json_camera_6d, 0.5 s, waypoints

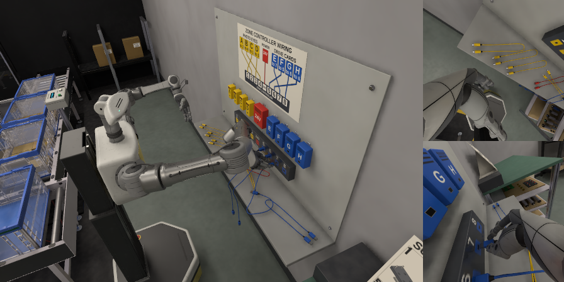R 290 116 1325, 85 30 44, 6 77 -64, 0, tips 17 41 135, 25 65 137, 7 48 68, -11 46 60. L -165 -174 1689, 15 85 -51, -33 -44 -84, 104, tips 9 10 133, 25 -112 135, 6 -113 135, -11 -113 131. Base. Camera 1856, -10 -79 -60
{"right": {"position": [0.290, 0.116, 1.325], "rotation": [0.530, -0.567, -0.630, 0.059, 0.766, -0.640], "gripper": 0.000, "thumb": [0.017, 0.041, 0.135], "index": [0.025, 0.065, 0.137], "middle": [0.007, 0.048, 0.068], "ring": [-0.011, 0.046, 0.060]}, "left": {"position": [-0.165, -0.174, 1.689], "rotation": [0.934, -0.289, -0.212, -0.327, -0.442, -0.835], "gripper": 0.104, "thumb": [0.009, 0.010, 0.133], "index": [0.025, -0.112, 0.135], "middle": [0.006, -0.113, 0.135], "ring": [-0.011, -0.113, 0.131]}, "base": [0.000, 0.000, 0.000]}

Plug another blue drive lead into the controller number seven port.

{"right": {"position": [0.290, 0.116, 1.325], "rotation": [0.530, -0.567, -0.630, 0.059, 0.766, -0.640], "gripper": 0.000, "thumb": [0.024, 0.066, 0.125], "index": [0.021, 0.041, 0.128], "middle": [0.007, 0.048, 0.068], "ring": [-0.011, 0.047, 0.059]}, "left": {"position": [-0.165, -0.174, 1.689], "rotation": [0.934, -0.289, -0.212, -0.326, -0.442, -0.835], "gripper": 0.104, "thumb": [0.009, 0.010, 0.133], "index": [0.025, -0.112, 0.135], "middle": [0.007, -0.113, 0.135], "ring": [-0.011, -0.113, 0.131]}, "base": [0.000, 0.000, 0.000]}
